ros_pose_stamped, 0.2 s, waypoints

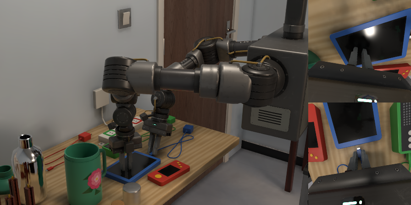R 516 82 21, 2 35 -94, 100 -6 0, 12. L 527 247 29, 0 0 -100, -54 -84 0, 14. Base. Camera -283 1347 811, 49 -79 -36, -85 -53 0
right_pose: {position: {x: 0.5161, y: 0.0821, z: 0.0213}, orientation: {x: -0.715, y: -0.676, z: -0.129, w: 0.121}}
right_gripper: {position: 0.0119}
left_pose: {position: {x: 0.5268, y: 0.2468, z: 0.0289}, orientation: {x: -0.959, y: 0.283, z: -0.001, w: 0.001}}
left_gripper: {position: 0.0140}
base: {forward: 0.0000, left: 0.0000, turn_left: 0.000}

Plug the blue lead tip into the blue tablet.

right_pose: {position: {x: 0.5183, y: 0.0826, z: 0.0199}, orientation: {x: -0.715, y: -0.676, z: -0.128, w: 0.121}}
right_gripper: {position: 0.0000}
left_pose: {position: {x: 0.5269, y: 0.2468, z: 0.0168}, orientation: {x: -0.959, y: 0.283, z: -0.002, w: 0.001}}
left_gripper: {position: 0.0143}
